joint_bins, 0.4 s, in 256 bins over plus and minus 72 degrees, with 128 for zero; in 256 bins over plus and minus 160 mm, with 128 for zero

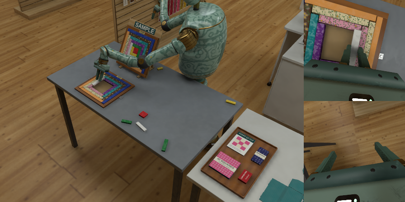R joints 60 -5 55 100 96 130 91, 492 -516 154, 33 -19 -93, -43 -90 3, 110. L joints 61 21 -34 51 48 -108 -68, 645 387 57, 18 41 -89, 92 -39 0, 20. Torso joints 333. Base. Camera -217 1814 1313, 23 -71 -67, -95 -31 0

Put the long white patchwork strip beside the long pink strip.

128 128 128 128 128 128 128 255 128 127 126 123 125 135 126 26 128 128 128 128
